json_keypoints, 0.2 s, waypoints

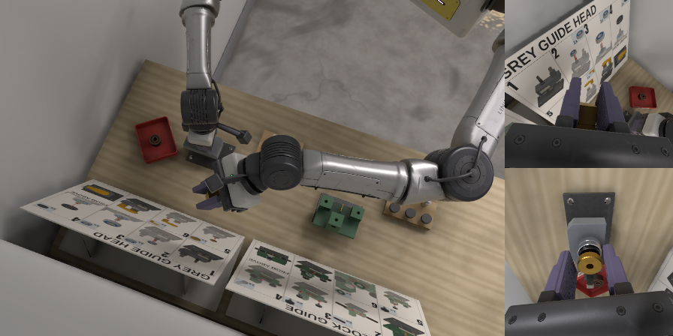R 619 -137 108, 0 0 -100, 83 56 0, 35. L 750 25 321, 72 -42 -56, -51 -86 0, 22. Camera 859 267 1237, -22 -23 -95, -71 71 0
{"right": {"points": [618.7, -136.7, 228.3, 596.1, -152.2, 108.2, 641.9, -121.0, 108.4]}, "left": {"points": [663.8, 75.6, 388.2, 739.2, 7.0, 321.6, 760.2, 42.9, 321.4]}}

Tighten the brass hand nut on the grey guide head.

{"right": {"points": [618.7, -136.3, 228.4, 615.8, -163.1, 108.4, 622.0, -108.9, 108.5]}, "left": {"points": [664.3, 76.5, 388.4, 744.6, 16.5, 321.6, 755.0, 33.9, 321.5]}}
